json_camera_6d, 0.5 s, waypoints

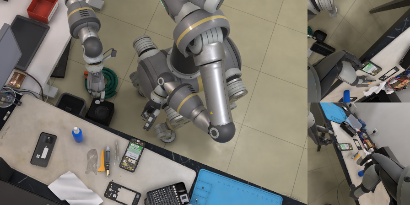R -208 -44 1771, -9 38 92, 17 92 -36, 40, tips 12 3 97, 13 75 98, 5 36 62, -9 34 55, -18 33 50. L -28 97 1834, -47 85 -26, 5 -26 -96, 25, tips 12 -20 104, 20 -58 105, 6 -57 105, -8 -34 55, -17 -33 50. Camera 1802, 6 -38 -92
{"right": {"position": [-0.208, -0.044, 1.771], "rotation": [0.982, -0.119, 0.149, 0.167, 0.917, -0.363], "gripper": 0.040, "thumb": [0.012, 0.003, 0.097], "index": [0.013, 0.075, 0.098], "middle": [0.005, 0.036, 0.062], "ring": [-0.009, 0.034, 0.055], "little": [-0.018, 0.033, 0.050]}, "left": {"position": [-0.028, 0.097, 1.834], "rotation": [0.882, 0.463, -0.083, 0.049, -0.264, -0.963], "gripper": 0.025, "thumb": [0.012, -0.020, 0.104], "index": [0.020, -0.058, 0.105], "middle": [0.006, -0.057, 0.105], "ring": [-0.008, -0.034, 0.055], "little": [-0.017, -0.033, 0.050]}}

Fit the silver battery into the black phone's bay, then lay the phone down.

{"right": {"position": [-0.209, -0.044, 1.771], "rotation": [0.982, -0.119, 0.149, 0.167, 0.917, -0.363], "gripper": 0.040, "thumb": [0.012, 0.003, 0.097], "index": [0.012, 0.075, 0.098], "middle": [0.005, 0.036, 0.062], "ring": [-0.009, 0.034, 0.055], "little": [-0.018, 0.033, 0.049]}, "left": {"position": [-0.024, 0.095, 1.831], "rotation": [0.881, 0.467, -0.077, 0.072, -0.291, -0.954], "gripper": 0.025, "thumb": [0.012, -0.021, 0.104], "index": [0.020, -0.058, 0.105], "middle": [0.006, -0.057, 0.105], "ring": [-0.008, -0.035, 0.055], "little": [-0.017, -0.033, 0.050]}}
